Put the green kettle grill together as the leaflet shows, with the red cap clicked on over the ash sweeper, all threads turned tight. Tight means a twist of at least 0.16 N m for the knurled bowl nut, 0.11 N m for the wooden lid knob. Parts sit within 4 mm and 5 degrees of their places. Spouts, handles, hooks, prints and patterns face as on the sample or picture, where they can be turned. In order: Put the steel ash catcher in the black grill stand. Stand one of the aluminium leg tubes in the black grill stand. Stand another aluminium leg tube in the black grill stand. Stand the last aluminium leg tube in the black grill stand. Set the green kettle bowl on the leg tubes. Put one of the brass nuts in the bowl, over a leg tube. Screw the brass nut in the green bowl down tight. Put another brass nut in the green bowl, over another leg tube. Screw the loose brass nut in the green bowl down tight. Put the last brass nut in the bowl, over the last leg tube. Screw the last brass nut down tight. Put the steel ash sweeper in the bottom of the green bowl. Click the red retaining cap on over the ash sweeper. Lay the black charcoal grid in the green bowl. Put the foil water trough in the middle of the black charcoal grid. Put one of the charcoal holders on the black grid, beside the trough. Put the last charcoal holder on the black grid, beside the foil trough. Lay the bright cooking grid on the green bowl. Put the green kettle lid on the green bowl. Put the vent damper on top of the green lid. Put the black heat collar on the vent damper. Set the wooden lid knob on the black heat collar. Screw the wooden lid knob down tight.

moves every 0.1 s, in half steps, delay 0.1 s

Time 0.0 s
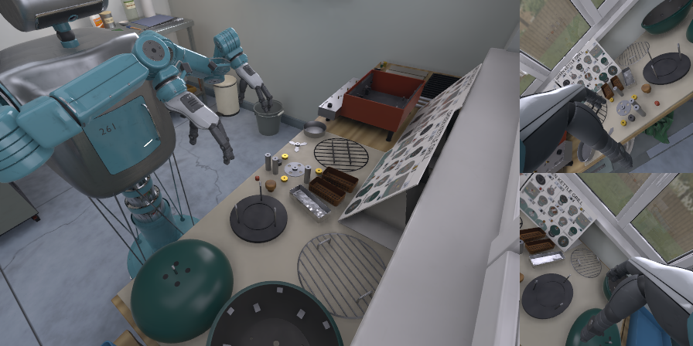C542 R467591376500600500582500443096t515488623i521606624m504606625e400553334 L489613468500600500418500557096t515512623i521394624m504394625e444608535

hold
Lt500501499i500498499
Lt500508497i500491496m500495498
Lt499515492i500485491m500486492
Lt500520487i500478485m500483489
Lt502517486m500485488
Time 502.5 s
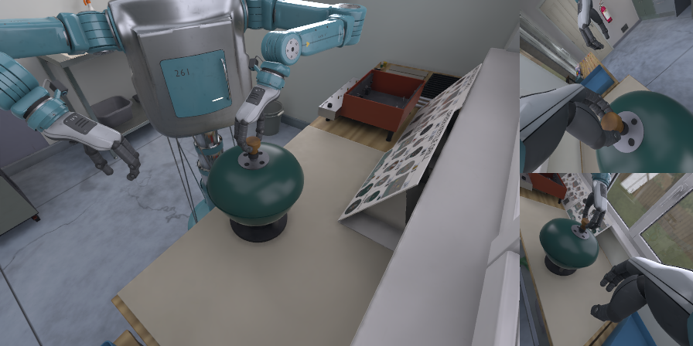C542 R424585352500600501599500483039t515520625i524573625m506574625e340531393 L491594386500600499569501573030t515477624i524431625m506431625e557550456

hold
hold
L500506502502500500500
hold
L502506502502512500500
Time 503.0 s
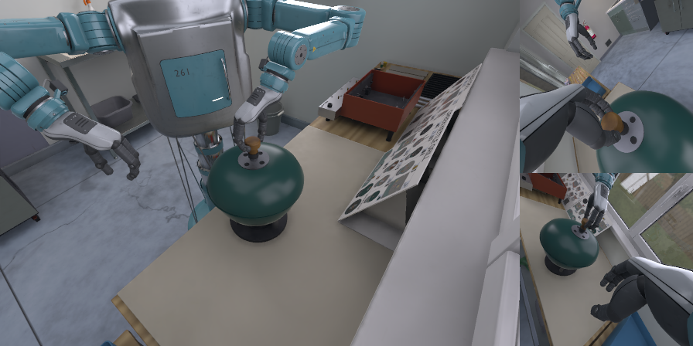C542 R424585352500600501599500483039t515520625i524573625m506574625e340531393 L491594386500600499576501565030t515477624i524431625m506431625e557550455

L502506502502534500500
L502506502502552500500
L502506502502558500500e480508474
L500506502500548500500
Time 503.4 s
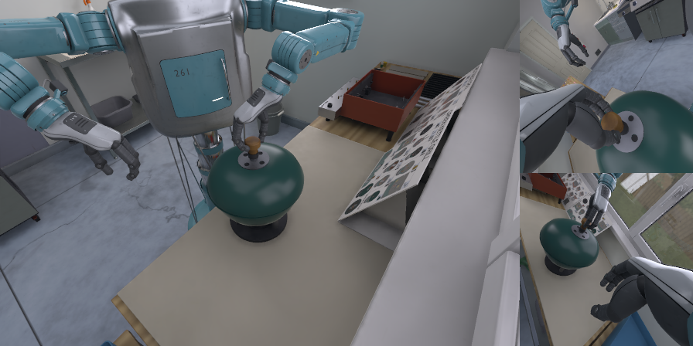C542 R424585352500600501599500483039t515520625i524573625m506574625e340531393 L491594386500600500588500548030t516476624i524430625m506431625e555552453

hold
hold
L500506502502502500500
Lt499475493i498515496
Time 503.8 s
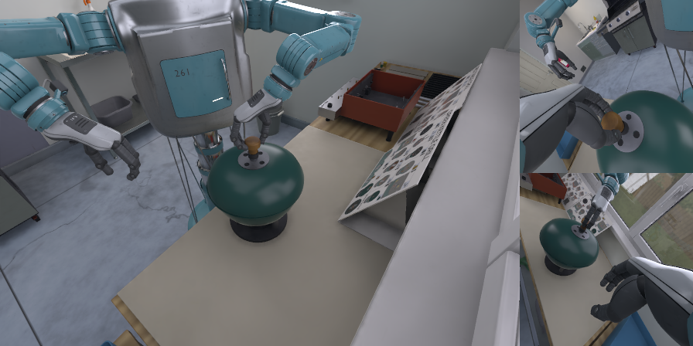C542 R424585352500600501599500483039t515520625i524573625m506574625e340531393 L491594386499600499596501529030t517476624i524430625m506432625e553552450

hold
L500506502502506500500
L502506502502524500500
L502506502500542500500
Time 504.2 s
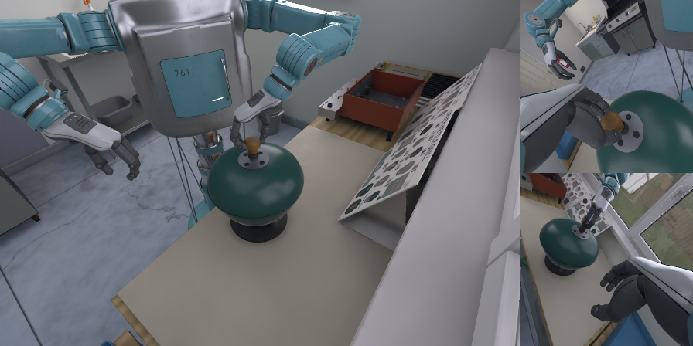C542 R424585352500600501599500483039t515520625i524573625m506574625e340531393 L491594386500600500597501526030t517477624i523430625m506432625e552553449

L500506502500534500500t498475492i499515496
hold
hold
Lt496475492
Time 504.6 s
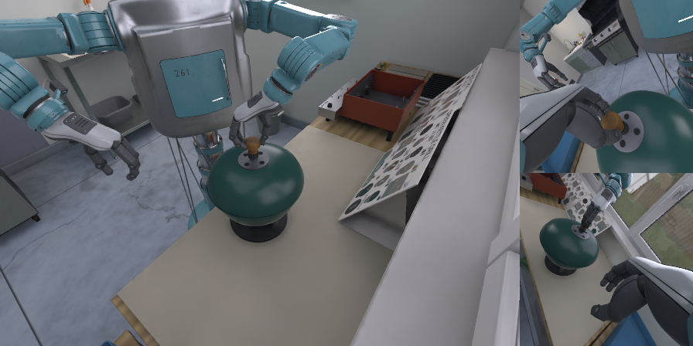C542 R424585352500600501599500483039t515520625i524573625m506574625e340531393 L491594386499600499600501509030t518477624i523430625m506432625e550553447

hold
L503506503502510498500
L503506503502524498500
L503506503500528500500t495475492
hold
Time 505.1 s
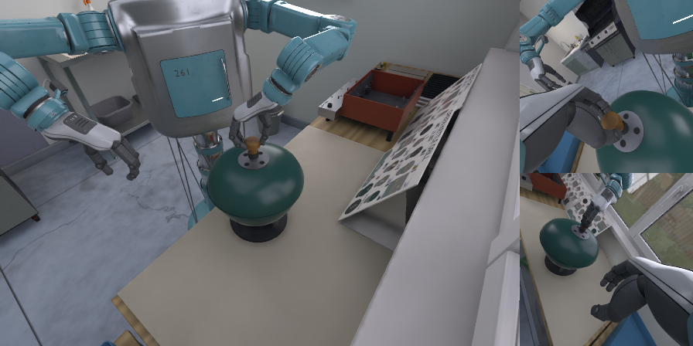C542 R424585352500600501599500483039t515520625i524573625m506574625e340531393 L491594386500600500600500500030t519476624i524430626m505432625e547554445

Lt492476492
L500506502502504498500
hold
hold
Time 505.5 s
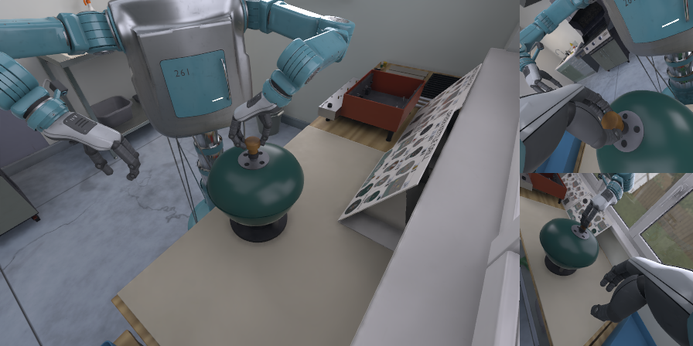C542 R424585352500600501599500483039t515520625i524573625m506574625e340531393 L491594386500600499600500496030t517476624i524430626m505433625e547553444

L503506503502526500500
L503506503502550500500
L503506503502560500500e457490463
L503506505502558498500t497477493m501508497
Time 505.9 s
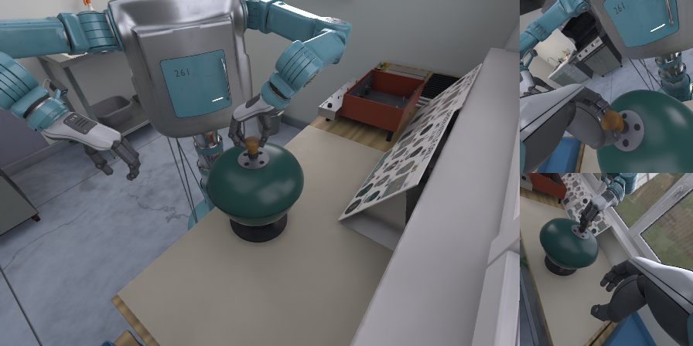C542 R424585352500600501599500483039t515520625i524573625m506574625e340531393 L491594385499600500597501475028t512475623i524429626m505435624e541553439

L506504507500538498500t502480494i498517495m501506498
Lt506484496i498518495
Lt509488497i498518495
L510506506502502498500
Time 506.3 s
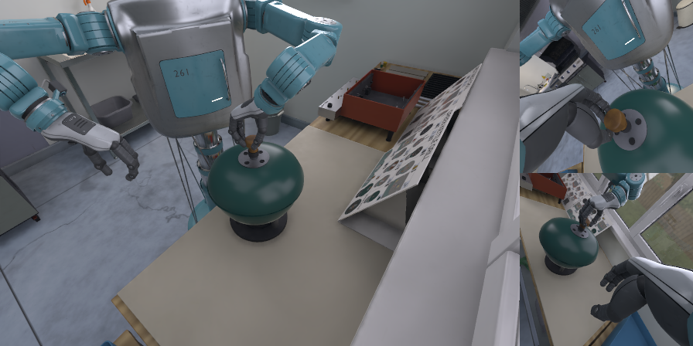C542 R424585352500600501599500483039t515520625i524573625m506574625e340531393 L490594385499600499589501455018t506467621i524430625m506438623e537552436

Lt510487497i498519495
L512504508502506498500t505493499i499509498m500502500
L510500510502512498500t499500500i500499500m500499500
L510500510502508498500t499501500m500499500
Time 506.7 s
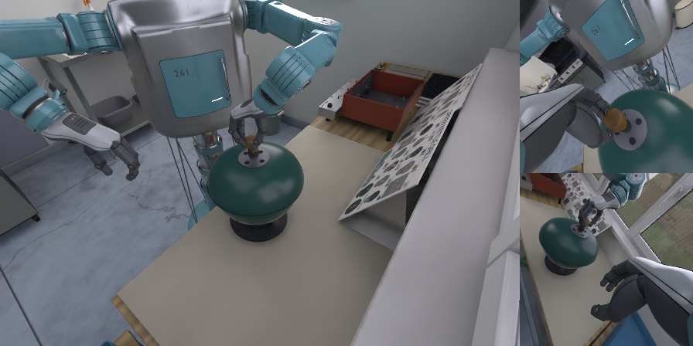C542 R424585352500600501599500483039t515520625i524573625m506574625e340531393 L490594386499600499589501454018t507468622i524430625m506438623e537552436

L510500508502496498500t500501500i500499500m500498500
L510500508502468500500t501502500i500499500m500498500
L512502506500428500500t501503500i500499500m500498500
L512502506500398500500t505512501i500492499m501489500e582502574
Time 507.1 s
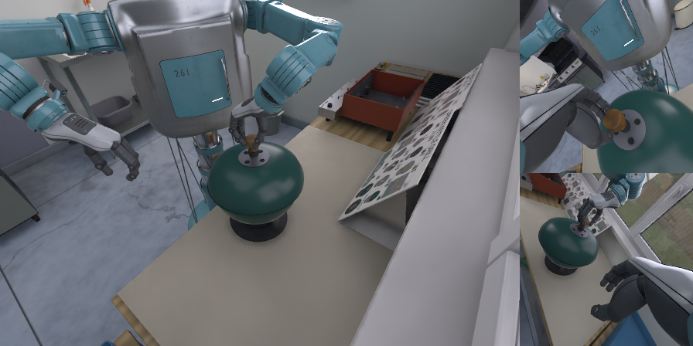C542 R424585352500600501599500483039t515520625i524573625m506574625e340531393 L491594386500600500594500465026t504471622i524426626m506433624e543553440

L508502508502388500500t509514502i500493500m501488500
L504500509502390500500t511514502i500496500m501490500
L499500504500398502500t506506501i500501500m501494500
L497500503498404502500t503500501m500499500
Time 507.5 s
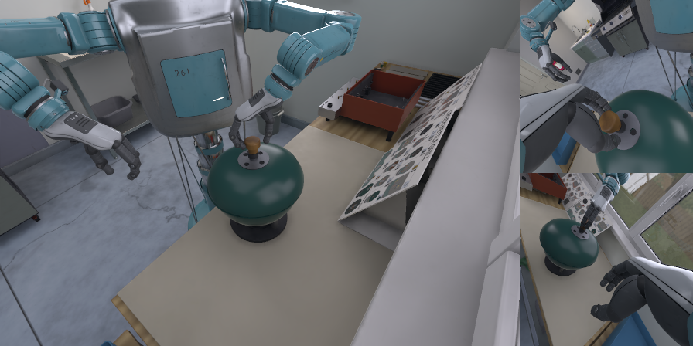C542 R424584352500600501599500483039t515520625i524573625m506574625e341531393 L492594387501600500591499541051t514486624i524420625m506420625e556550454

L497500503498408502500i500502500m500502500
L498498502498408502500m500503500
L498500500500406502500m500503500
L498500498500402500500
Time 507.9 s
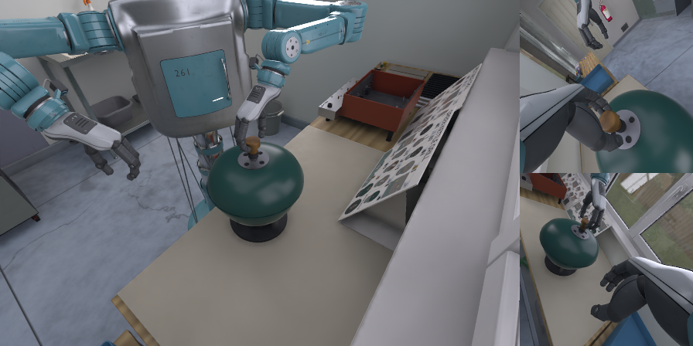C542 R424585352500600501599500483039t515520625i524573625m506574625e340531393 L492594388501600500554500584048t515484624i524422625m507421625e558547457

L498500498500396500500
L497498497500390500500
L499498496498408500500t500495500i500501500m500504500
L499500496498450500500m500504500
